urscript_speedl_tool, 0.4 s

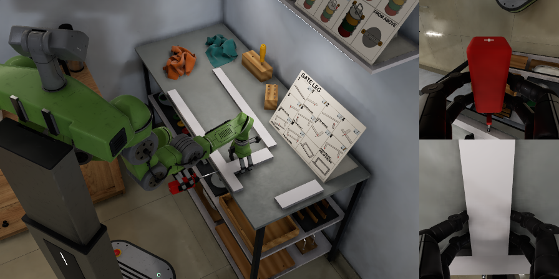R 123 1449 1206, 1 100 0, 45 0 -89, 52, tips 20 -34 145, 18 35 145, -18 35 145, -18 -34 145. L -114 1446 1101, 36 91 -20, -43 35 83, 34, tips 20 24 144, 18 -26 144, -18 -25 144, -18 25 145. Base. Camera 1463, -1 73 68, 100 1 0

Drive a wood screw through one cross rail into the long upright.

speedl(in_tool([0.001, 0.000, 0.000, 0.00, 0.00, 0.00]), a=5) # right
rq_move(180) # right
set_thumb([0.000, 0.000, 0.000]) # right
set_index([0.000, 0.000, 0.000]) # right
set_middle([0.000, 0.000, 0.000]) # right
set_ring([0.000, 0.000, 0.000]) # right
speedl(in_tool([-0.015, 0.002, 0.007, 0.00, 0.00, 0.00]), a=5) # left
rq_move(216) # left
set_thumb([0.000, 0.000, 0.000]) # left
set_index([0.000, 0.000, 0.000]) # left
set_middle([0.000, 0.000, 0.000]) # left
set_ring([0.000, 0.000, 0.000]) # left
set_base([0.000, 0.000, 0.000])
